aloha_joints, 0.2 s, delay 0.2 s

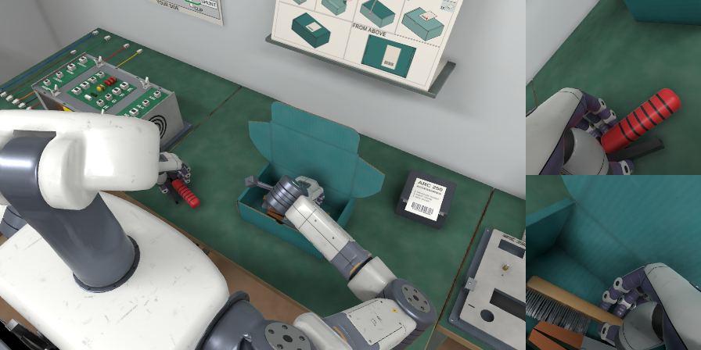R joints 49 21 -73 104 16 -82 68, 532 -2 23, 5 0 -100, 99 11 5, 11, tips 16 32 124, 28 56 125, 4 60 124, -12 61 121, -28 58 110. L joints 40 88 -77 125 36 -29 45, 409 338 19, 2 -1 -100, -94 34 -3, 39, tips 16 -18 124, 21 -72 126, 4 -71 126, -13 -70 122, -28 -88 110. Torso joints 690. Base. Camera -25 -306 913, 51 39 -77, 55 -83 -5
[0.702, 1.536, -1.338, 2.176, 0.628, -0.505, 0.787, 0.40, 0.016, -0.018, 0.124, 0.021, -0.072, 0.126, 0.004, -0.071, 0.126, -0.013, -0.070, 0.122, -0.028, -0.088, 0.110, 0.855, 0.373, -1.283, 1.809, 0.283, -1.433, 1.186, 0.11, 0.016, 0.032, 0.124, 0.028, 0.056, 0.125, 0.004, 0.060, 0.124, -0.012, 0.061, 0.121, -0.028, 0.058, 0.110, 0.690, 0.000, 0.000, 0.000]

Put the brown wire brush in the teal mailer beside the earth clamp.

[0.702, 1.536, -1.338, 2.176, 0.628, -0.507, 0.788, 0.25, 0.018, -0.047, 0.117, 0.020, -0.056, 0.122, 0.004, -0.062, 0.123, -0.012, -0.066, 0.121, -0.028, -0.089, 0.110, 0.851, 0.372, -1.285, 1.804, 0.278, -1.427, 1.187, 0.00, 0.019, 0.059, 0.114, 0.020, 0.041, 0.118, 0.004, 0.058, 0.123, -0.012, 0.056, 0.120, -0.028, 0.059, 0.110, 0.690, 0.000, 0.000, 0.000]
